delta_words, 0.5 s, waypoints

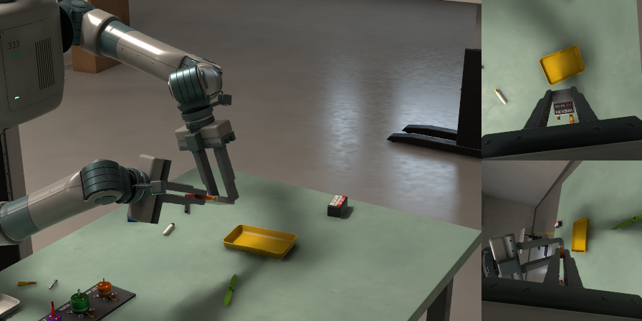R -95 690 1543, 65 41 64, -22 91 -35, 8. L -45 720 1617, 28 95 -11, 76 -29 -59, 45. Camera 857, 0 37 93, 100 1 0

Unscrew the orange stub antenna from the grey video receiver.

R up 1 tipnear 13 ccw 8 tipright 13 close 8 L right 1 away 1 tipaway 0 close 10
